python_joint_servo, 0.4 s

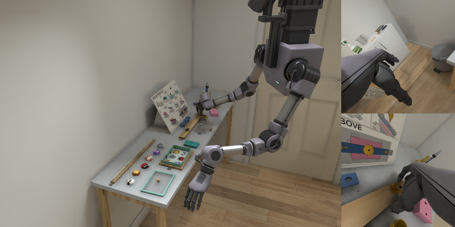R joints -3 31 67 -11 -66 92, 338 -640 25, -5 -7 -100, 5 -100 7, 21, tips 16 19 109, 23 68 109, 5 43 74, -11 40 66, -27 38 59. L joints 22 10 69 -15 -62 44, 590 425 118, 2 0 -100, -74 -67 -1, 96, tips 15 12 123, 26 -105 124, 5 -106 125, -16 -106 122, -40 -102 103. Torso joints 647. Base. Camera 813 1446 1048, -10 -90 -43, -99 12 -2
right.servo_j([-0.049, 0.538, 1.168, -0.199, -1.152, 1.610])
right.gripper.move(0.021)
right.move_thumb(0.016, 0.019, 0.109)
right.move_index(0.023, 0.068, 0.109)
right.move_middle(0.005, 0.043, 0.074)
right.move_ring(-0.011, 0.040, 0.066)
right.move_little(-0.027, 0.038, 0.059)
left.servo_j([0.386, 0.181, 1.203, -0.265, -1.086, 0.775])
left.gripper.move(0.096)
left.move_thumb(0.015, 0.012, 0.123)
left.move_index(0.026, -0.105, 0.124)
left.move_middle(0.005, -0.106, 0.125)
left.move_ring(-0.016, -0.106, 0.122)
left.move_little(-0.040, -0.102, 0.103)
torso.move(0.647)
base.move(0.000, 0.000, 0.000)

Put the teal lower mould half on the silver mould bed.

right.servo_j([-0.118, 0.616, 1.365, -0.111, -1.291, 1.600])
right.gripper.move(0.017)
right.move_thumb(0.016, 0.023, 0.108)
right.move_index(0.023, 0.068, 0.110)
